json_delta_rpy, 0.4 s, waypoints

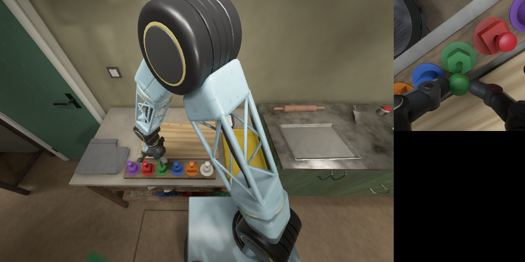R 413 417 167, 2 2 -100, 62 79 3, 23, tips 0 -25 175, 30 94 176, 0 22 177, -30 95 176. Base. Camera 16 203 925, 62 0 -78, 0 -100 0

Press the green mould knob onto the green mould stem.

{"arm": {"position": {"x": 1.0, "y": 1.9, "z": -27.4}, "grip": 0.06, "thumb": {"thumb_x": 0.0, "thumb_y": 20.7, "thumb_z": -8.3}, "index": {"index_x": 0.0, "index_y": -0.2, "index_z": 0.1}, "middle": {"middle_x": 0.0, "middle_y": -30.3, "middle_z": -13.5}, "ring": {"ring_x": 0.0, "ring_y": -0.3, "ring_z": 0.1}}}
